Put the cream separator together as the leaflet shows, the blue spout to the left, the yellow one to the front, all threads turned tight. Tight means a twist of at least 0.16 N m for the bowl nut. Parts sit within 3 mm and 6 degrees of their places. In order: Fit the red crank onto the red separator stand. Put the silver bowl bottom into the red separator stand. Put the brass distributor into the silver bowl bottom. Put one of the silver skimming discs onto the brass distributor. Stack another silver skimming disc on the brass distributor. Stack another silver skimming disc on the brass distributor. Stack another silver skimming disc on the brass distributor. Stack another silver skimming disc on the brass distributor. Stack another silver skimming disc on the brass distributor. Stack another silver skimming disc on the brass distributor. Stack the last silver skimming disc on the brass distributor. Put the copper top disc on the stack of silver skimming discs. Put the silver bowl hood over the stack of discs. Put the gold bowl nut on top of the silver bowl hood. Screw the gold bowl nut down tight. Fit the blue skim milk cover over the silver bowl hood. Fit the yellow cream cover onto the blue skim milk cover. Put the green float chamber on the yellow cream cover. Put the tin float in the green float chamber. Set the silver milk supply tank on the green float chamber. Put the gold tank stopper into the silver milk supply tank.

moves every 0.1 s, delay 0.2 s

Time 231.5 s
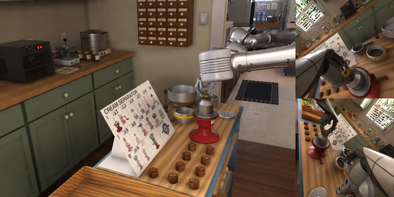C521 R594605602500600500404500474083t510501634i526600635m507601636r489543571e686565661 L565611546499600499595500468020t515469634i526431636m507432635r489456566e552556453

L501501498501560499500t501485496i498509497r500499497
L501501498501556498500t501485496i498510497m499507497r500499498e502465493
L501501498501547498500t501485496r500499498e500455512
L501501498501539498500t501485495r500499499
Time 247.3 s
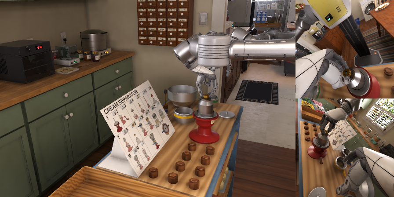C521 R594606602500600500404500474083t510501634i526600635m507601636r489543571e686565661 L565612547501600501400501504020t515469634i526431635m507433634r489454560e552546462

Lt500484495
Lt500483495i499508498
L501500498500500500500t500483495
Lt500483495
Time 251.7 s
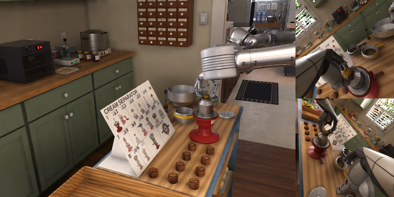C521 R594606602500600500404500474083t510501634i526600635m507601636r489543571e686565661 L565612545501600500596499471031t515473634i526426636m507425635r489456571e552554450

L500501497499498501500
hold
Lt500498500i500503500m500503500
Lt501496500i500506500m500505500
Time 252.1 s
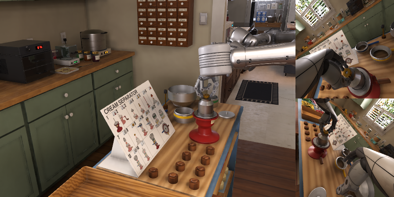C521 R594605602500600500404500474083t510501634i526600635m507601636r489543571e686565661 L565612545499600500599501489031t515473634i526426636m507425635r489456571e552553459

Lm500505500
Lt501496500i500505500m500505500
Lt499500500i500502499m500501499
Lt500494498i499505498m500503498r500500499
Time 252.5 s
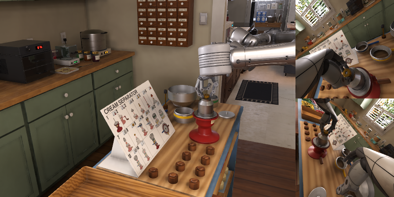C521 R594605602500600500404500474083t510501634i526600635m507601636r489543571e686565661 L565612546499600499599501489024t515470634i526430636m507430636r489456571e552553460

Lt501487496i499508497m500505497r500500497
Lt501484495i498510497m500507497
Lt501486496m499505498r500500497
Lt500491498i499508498m500503499r500500497
L500500499500507500500t500491498r500500497
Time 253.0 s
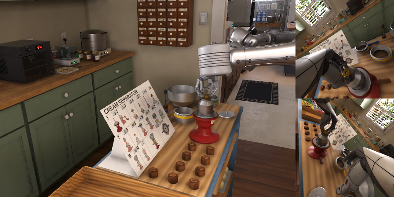C521 R594605602500600500404500474083t510501634i526600635m507601636r489543571e686565661 L565612546499600499599501489020t516468633i526430635m507433634r489456568e552553460

L500501499500529499500t500491498m500502500r500500497e500491485
L501501500500550498500t500490498r500499497
L501501499500560499500t500489497r500499497
L501501498501562499500t500488497i498508498m500504499r500499497e506480460
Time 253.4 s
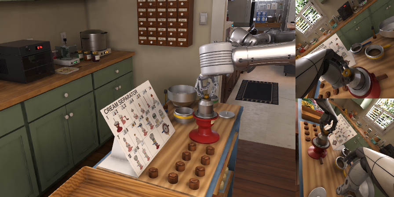C521 R594605602500600500404500474083t510501634i526600635m507601636r489543571e686565661 L564612546500600499593500463020t515469634i526431635m507433634r489456565e552552455

L501501498501561499500t501487496i498510497m500505498
L502501498501558498500t500486496i498511497r500499498
L502501498501547498500t500486496
L502501498501537498500t500486496r500498499e500457522
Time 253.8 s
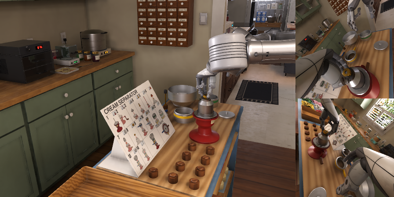C521 R594605602500600500404500474083t510501634i526600635m507601636r489543571e686565661 L564612546499600498531498405020t516467633i526430636m506433634r489455561e555543435

L502501497501532498500t500486496
L501501497500531499500t500486496e499470534
L501501498499533500500t500487496e494507525
L502501497499535499500t500487496e490538517
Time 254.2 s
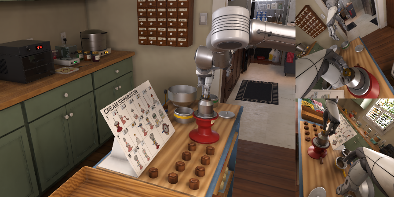C521 R594605602500600500404500474083t510501634i526600635m507601636r489543571e686565661 L564612546499600500477500403020t516467633i526430636m506433634r489453560e557526438

L501500496499537498500t500486496
L501501496499545499500t500486496
L502501497499555500500t500487497m500506498
L502501497499561500500t499488496i498512496
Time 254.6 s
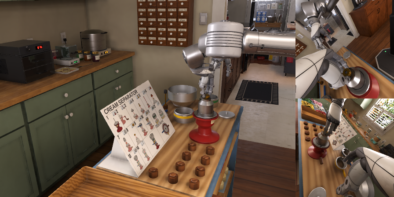C521 R593605602500600500404500474083t510501634i526600635m507601636r489543571e686565661 L564612546500600500432500427020t516467633i526429636m506432635r489453560e554535443

L501501497499560500500t499487496e499514569
L500500496499542500500t499486496i499511497
L500500496498518500500t499486496i499510497
Lt499486496
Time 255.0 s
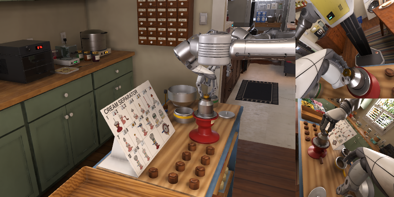C521 R594606603500600500404500474083t510501634i526600635m507601636r489543571e686565661 L564612547500600501400500500020t516468634i525431635m506433634r489453560e552545461

L499501495499500501500t499485495
L501500497500500500500t499485495
Lt499485496
Lt499485495m501504498
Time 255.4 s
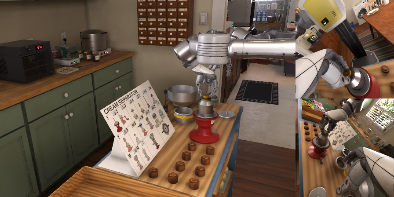C521 R594605602500600500404500474083t510501634i526600635m507601636r489543571e685565661 L565612547501600500400501508020t515468634i526431635m506433634r489453560e552545466

Lt499484495
Lt499485496i499508498
L500500497t499493498i499504499m500502499
Lt500500501i499500500m499500500
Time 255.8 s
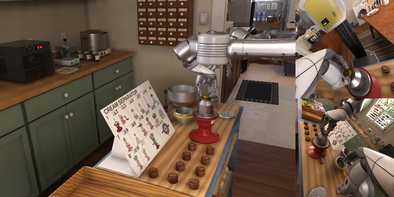C521 R594605602500600500404500474083t510501634i526600635m507601636r489543571e686565661 L565612547501600500400501509020t515469634i526431635m507434634r489453560e552545466

Lt500501500i500499500
Lm500499500
Lt500500499i500499500m500499500
Lt500500499i500498500m500498500
Lt500502500i500497500m500497500
hold
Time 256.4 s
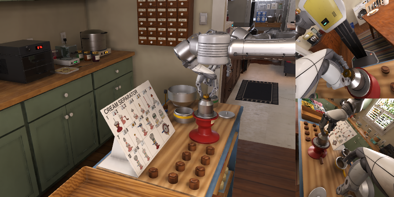C521 R594605602500600500404500474083t510501634i526600635m507601636r489543571e686565661 L565612546501600500400501508024t515472634i526430635m506432635r489453560e552545466

hold
Lt500500501i500499500m500497500r500502504
Li500499500r500503507
Lr500503507
L500501497500484501500m501499501r500501506
L499501495499460502500r500501504e499492475
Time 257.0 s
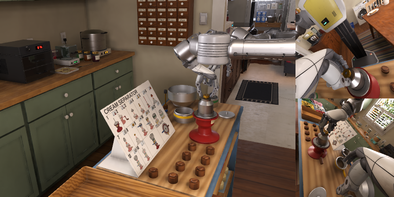C521 R594605602500600500404500474083t510501634i526600635m507601636r489543571e686565661 L565612547501600500400501508030t515473634i526427635m506427635r489455564e552545466

L498501493500444502500r500500503e500486460
L499500494501439501500e503482457
L501499496502444500500r500500501e505479465
L501500498502453500500e506472478
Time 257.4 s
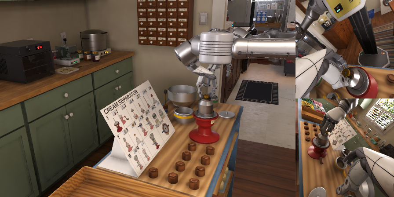C521 R594605602500600500404500474083t510501634i526600635m507601636r489543571e686565661 L564612546498600498407498462030t515473635i526426635m507426636r489457570e552542454

L500500499502458501500m499502499
L499500498502461501500
L501500497502464500500e503489497
L503500497502466500500
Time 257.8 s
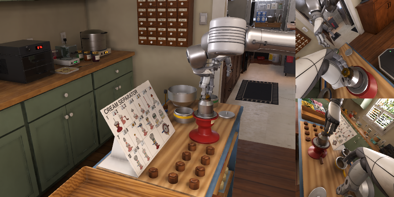C521 R594605602500600500404500474083t510501634i526600635m507601636r489543571e686565661 L564612545498600497455497411031t515473635i526425636m507425636r489457571e555531440

L502500498502466500500i499501500
L501501498502457501500m501501500
L500501499502446502500i499501500
L500501500502439502500i499502499
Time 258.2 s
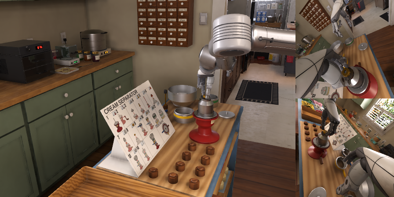C521 R594605602500600500404500474083t510501634i526600635m507601636r489543571e686565661 L565612545500600498504498400031t515473635i526425636m506425635r489457571e556533434

L500500500502438502500i499503499e489527557
L501500500501438502500
L501500500500439502500e494513575
L501501499500458502500i501500500
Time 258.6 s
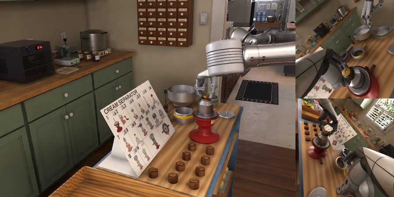C521 R594605602500600500404500474083t510501634i526600635m507601636r489543571e686565661 L564612545500600499576499434031t515473635i525426635m507426635r489457571e554548442

L501499499499482502500
hold
hold
hold
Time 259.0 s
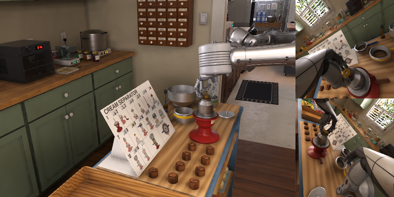C521 R594605603500600500404500474083t510501634i526600635m507601636r489543571e685565662 L565612546499600500599501488030t515473635i525427635m507426635r489457571e552552459

hold
Lt501496500i500502501m500503500
Lt501493500i500504501m500505500
Li500505500m500505500
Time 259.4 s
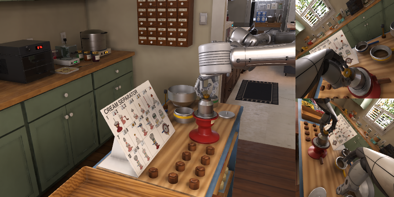C521 R594605602500600500404500474083t510501634i526600635m507601636r489543571e685565662 L565612545499600499599501488030t515473635i526427635m507426635r489457571e552552460

Lt500498499i500502499m500501499
Lt501493498i499504499m499502499r500500499
L500501498t501486496i499507498m499504498r500500497
Lt502482495i499509498m499506498
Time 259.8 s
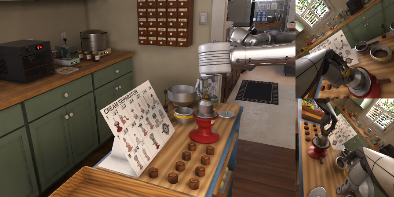C521 R594605602500600500404500474083t510501634i526600635m507601636r489543571e685565662 L565612545499600499599501488023t515469634i526429636m507431635r489457571e552552460

Lt501483495i499509497r500500497
Lt501482494i498511497m500505498r500500497
Lt501483495r500500497
L500501499500509500500t501483495r500500497
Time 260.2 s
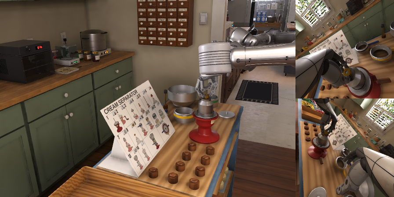C521 R594605602500600500404500474083t510501634i526600635m507601636r489543571e685565662 L565612545499600499599501488019t516467634i526430636m506434634r489457568e552552460

L500501500501531499500t501483495m500504499r500499497
L500501501501552498500t501483495r500499497e501490461
L501501500501560499500t501482495r500499497
L501501499501561499500t501482495r500499498
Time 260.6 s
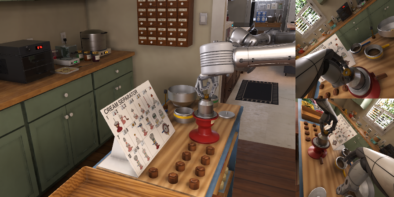C521 R594605602500600500404500474083t510501634i526600635m507601636r489543571e685565662 L565612546500600499592500461019t516467634i525430636m506434634r489456564e552551454

L502502499501561499500t501483495r500499498e506474475
L502502499501557498500t501483495r500499499
L503501499501546498500t501483495r500499499
L503501499501536498500t501483495e500460524
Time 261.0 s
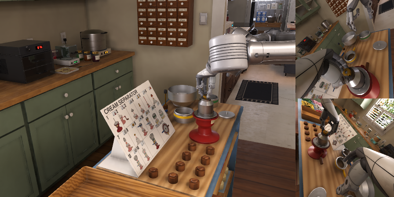C521 R594605602500600500404500474083t510501634i526600635m507601636r489543571e686565662 L564612546499600498529499404019t516467634i525429636m506434634r489455561e555543435

L502501498500532499500t500483495
L502501498500531500500t500483495e498478532
L502501498500534500500t500483495e493514523
L503501498499537499500t500483495e489542519
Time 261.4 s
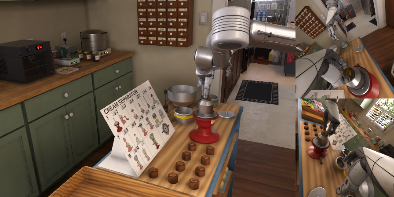C521 R594605602500600500404500474083t510501634i526600635m507601636r489543571e686565662 L564612546499600500476500403019t516467634i525429636m506434634r489454560e557526438

L502501497499539498500t500483495
L502501497498548499500t500483495
L504501497498557500500t500484495i499513496
L505501497498562499500t499486495i498515495e496520568
